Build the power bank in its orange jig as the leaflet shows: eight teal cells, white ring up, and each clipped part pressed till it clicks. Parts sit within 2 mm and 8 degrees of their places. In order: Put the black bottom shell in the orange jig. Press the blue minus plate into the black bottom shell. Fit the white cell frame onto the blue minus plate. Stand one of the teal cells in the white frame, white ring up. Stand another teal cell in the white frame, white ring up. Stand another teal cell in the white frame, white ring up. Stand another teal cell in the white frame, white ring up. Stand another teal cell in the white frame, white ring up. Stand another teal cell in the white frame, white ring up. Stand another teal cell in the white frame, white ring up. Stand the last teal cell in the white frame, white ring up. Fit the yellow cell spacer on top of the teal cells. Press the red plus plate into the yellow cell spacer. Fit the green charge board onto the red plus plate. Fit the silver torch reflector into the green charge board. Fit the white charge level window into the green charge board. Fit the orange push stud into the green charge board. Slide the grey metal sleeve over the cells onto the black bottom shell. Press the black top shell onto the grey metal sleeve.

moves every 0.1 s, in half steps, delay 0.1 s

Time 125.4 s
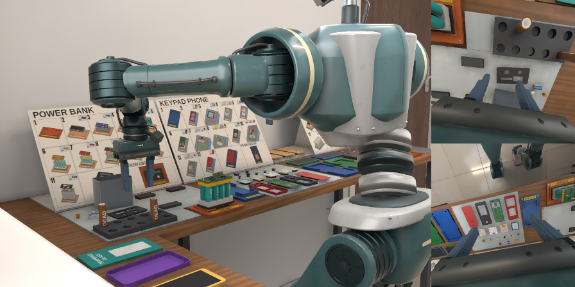C510 R549549609500600500424500435110e613511645 L442588559501600500416501445054e449514486

L407532486501506502500
L415528486501506502493
L435524489
L460518496500502500493e498504516
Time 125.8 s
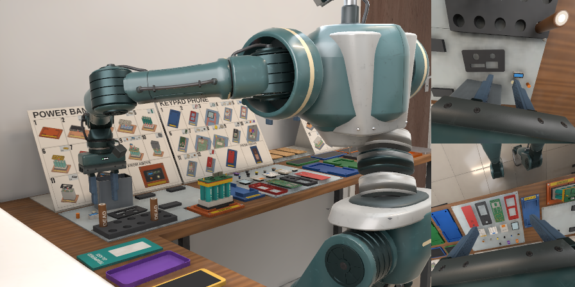C510 R549549609500600500424500435110e613511645 L422595555501600500414500449040e449518489

L482508499500502500500
L494500500499502502493
hold
L502502501500500500495
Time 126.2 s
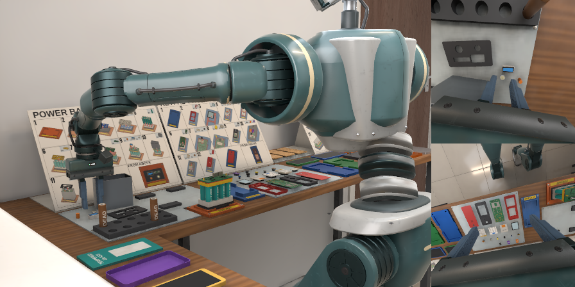C510 R549549609500600500424500435110e612512645 L418596555500600500413500450026e449518490

hold
hold
hold
L502510501
